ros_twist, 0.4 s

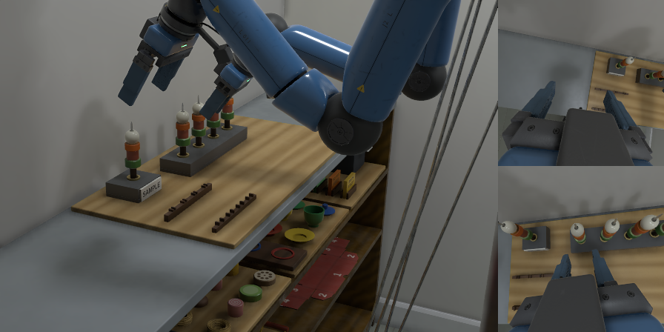R 534 -253 165, 57 -7 -82, -12 -99 0, 42. L 549 118 308, 49 -10 -87, -21 -98 0, 94. Base. Camera 108 1289 651, 20 -91 -36, -97 -22 2

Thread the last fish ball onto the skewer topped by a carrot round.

right_twist: {linear: {x: -0.087, y: 0.012, z: 0.048}, angular: {x: 0.00, y: 0.02, z: 0.00}}
right_gripper: {position: 0.070}
left_twist: {linear: {x: 0.000, y: 0.000, z: 0.000}, angular: {x: 0.00, y: 0.00, z: 0.00}}
left_gripper: {position: 0.094}
cmd_vel: {linear: {x: 0.000, y: 0.000}, angular: {z: 0.000}}
